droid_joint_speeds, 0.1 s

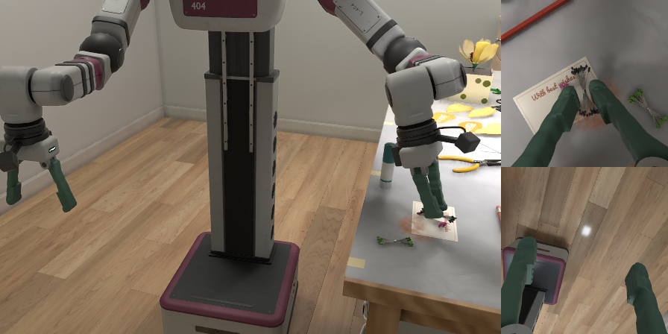R joints 50 4 46 9 -94 11, 562 -212 36, 0 0 -100, 0 -100 0, 100. L joints 18 49 76 -152 88 -117, 445 481 48, 13 34 -93, 93 -36 0, 13. Torso joints 721. Camera 1183 323 438, -89 -20 -42, -23 97 0

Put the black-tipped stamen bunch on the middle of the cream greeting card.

[0.03, 0.01, -0.09, 0.01, 0.05, -0.01, 0.00, -0.30, 0.00, 0.25, -0.11, 0.11, 0.64, 0.93, 0.000]
